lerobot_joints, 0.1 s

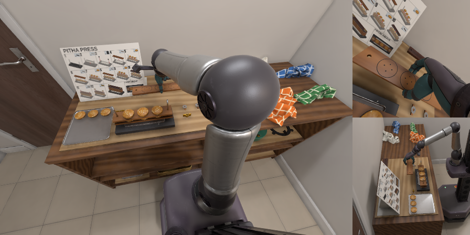R joints -27 13 -13 96 -12 34 24, 572 128 155, 2 0 -100, 100 -2 2, 55, tips 15 10 124, 23 80 126, 6 80 125, -10 41 57, -22 41 51. Torso joints 541. Base. Camera 15 141 599, 60 -11 -79, -17 -98 0
{"j1.pos": -26.8, "j2.pos": 13.3, "j3.pos": -12.6, "j4.pos": 96.4, "j5.pos": -12.3, "j6.pos": 34.3, "j7.pos": 24.3, "grip.pos": 57, "thumb_x.pos": 15.0, "thumb_y.pos": 10.2, "thumb_z.pos": 124.5, "index_x.pos": 23.2, "index_y.pos": 79.8, "index_z.pos": 125.6, "middle_x.pos": 6.4, "middle_y.pos": 79.7, "middle_z.pos": 125.3, "ring_x.pos": -9.8, "ring_y.pos": 41.3, "ring_z.pos": 56.8, "little_x.pos": -22.0, "little_y.pos": 41.2, "little_z.pos": 51.3, "t1.pos": 541.1, "forward.pos": 0.0, "left.pos": 0.0, "turn_left.pos": 0.0}

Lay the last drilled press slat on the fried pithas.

{"j1.pos": -35.3, "j2.pos": 9.5, "j3.pos": -12.2, "j4.pos": 96.4, "j5.pos": -19.7, "j6.pos": 40.9, "j7.pos": 36.0, "grip.pos": 41, "thumb_x.pos": 16.2, "thumb_y.pos": 33.8, "thumb_z.pos": 121.5, "index_x.pos": 22.4, "index_y.pos": 69.1, "index_z.pos": 124.4, "middle_x.pos": 6.4, "middle_y.pos": 67.9, "middle_z.pos": 123.0, "ring_x.pos": -9.8, "ring_y.pos": 42.2, "ring_z.pos": 55.9, "little_x.pos": -21.8, "little_y.pos": 41.6, "little_z.pos": 50.8, "t1.pos": 541.1, "forward.pos": -0.2, "left.pos": 0.2, "turn_left.pos": 0.0}
